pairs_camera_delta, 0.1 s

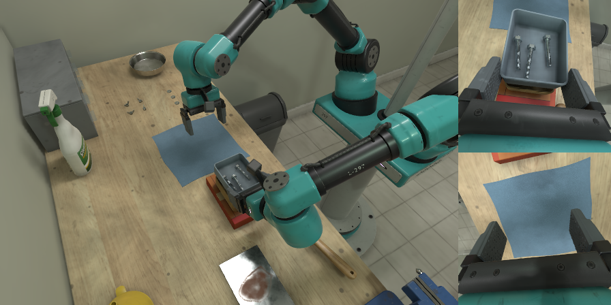R -68 -85 859, 12 82 56, -87 35 -34, 94. L 49 88 745, -45 -25 86, 86 -38 34, 89. Camera 732, 2 -65 -76

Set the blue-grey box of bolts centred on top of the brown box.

R: rotation rx=+0.1 ry=+0.0 rz=+0.0 | L: position x=+2 y=+1 z=+2 rotation rx=+0.4 ry=+1.1 rz=+1.7 grip=-2
